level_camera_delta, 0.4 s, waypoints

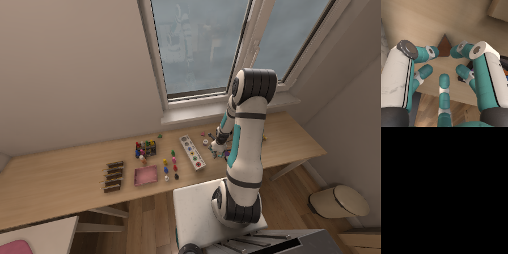R 194 848 448, 0 100 0, 95 -1 -32, 39, tips 0 -27 146, 26 -8 147, 16 22 147, -16 22 146, -27 -9 147. Base. Camera 908, 0 77 63, 100 0 0

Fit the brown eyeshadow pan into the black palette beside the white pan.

R496511503500523500501t500500500i500500500m500499500r500500500l500500500 B500500500
